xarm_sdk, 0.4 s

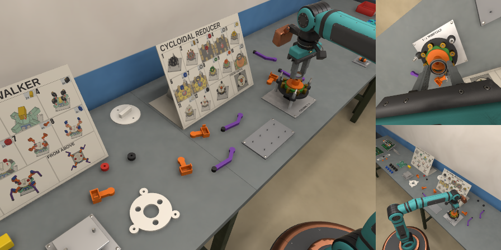R 618 -58 135, 0 -13 -99, -8 99 -13, 41. Base. Camera -38 772 741, 63 -36 -69, -43 -90 7
arm.set_servo_cartesian([618.0, -57.7, 134.9, -172.6, -0.4, -175.2])
arm.set_gripper_position(314)
base.move(0.0, 0.0, 0.0)

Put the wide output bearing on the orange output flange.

arm.set_servo_cartesian([620.1, -62.7, 121.9, -172.3, -0.2, -176.0])
arm.set_gripper_position(238)
